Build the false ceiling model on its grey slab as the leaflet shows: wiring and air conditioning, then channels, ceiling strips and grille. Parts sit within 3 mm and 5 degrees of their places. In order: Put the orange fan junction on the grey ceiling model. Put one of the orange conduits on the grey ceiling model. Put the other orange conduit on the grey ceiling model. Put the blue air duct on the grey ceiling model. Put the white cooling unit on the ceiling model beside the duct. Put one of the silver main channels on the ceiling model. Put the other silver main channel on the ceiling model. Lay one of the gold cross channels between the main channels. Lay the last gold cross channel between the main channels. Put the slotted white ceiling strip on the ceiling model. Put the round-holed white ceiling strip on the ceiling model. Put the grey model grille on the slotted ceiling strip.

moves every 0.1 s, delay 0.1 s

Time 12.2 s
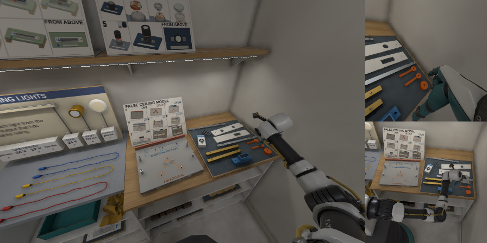C536 R622630378496600504574500567072t515488623i515605624m506544574r490540566l479539560e603597279

hold
hold
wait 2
R503500499502501502500t500511502i500483502
R507502500504503503500
R514505500507505506500t500513501i500485501
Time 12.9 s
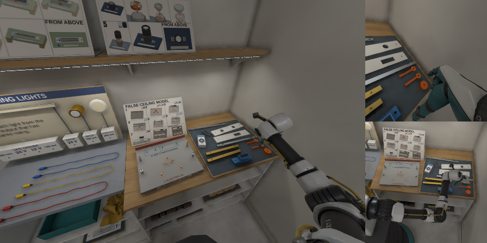C536 R622630379495600504574500567068t515490624i515602625m506544574r490540566l479539560e604596279

R519508501509506508500t500510500i500490500
R523509501512507509500t500509500i500496500
R524510502513508509500t500509500i500496500
R525510501514508509500t500502500i500496500
R525511502514508509500t500515499i501482498m500500497r500501498l500501498
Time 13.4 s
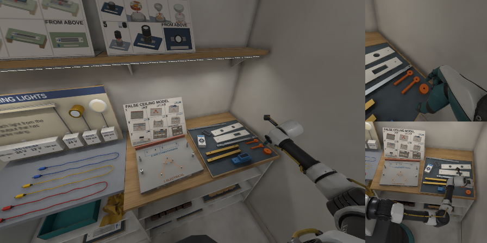C536 R633635381483596524582500558040t515509625i515583626m506544574r490540566l479539560e611588272

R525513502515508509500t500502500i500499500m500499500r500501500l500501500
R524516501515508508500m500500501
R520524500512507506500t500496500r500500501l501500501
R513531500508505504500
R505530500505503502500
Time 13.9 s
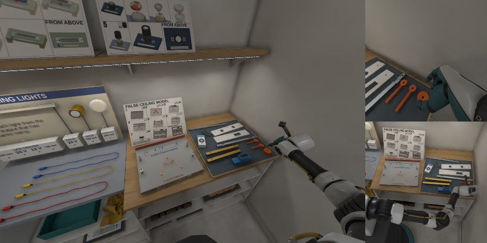C536 R644642383475585546588500548035t515512625i515581626m506543575r490541566l478539560e611591270

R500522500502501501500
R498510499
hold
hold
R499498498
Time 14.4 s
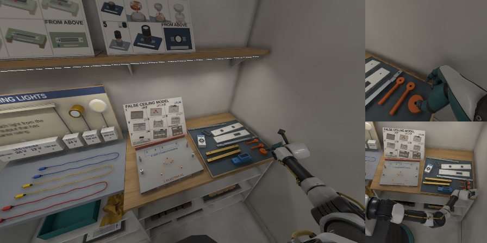C536 R645652383474583550589500546036t515512625i515581626m506544575r490541566l479539560e605600273

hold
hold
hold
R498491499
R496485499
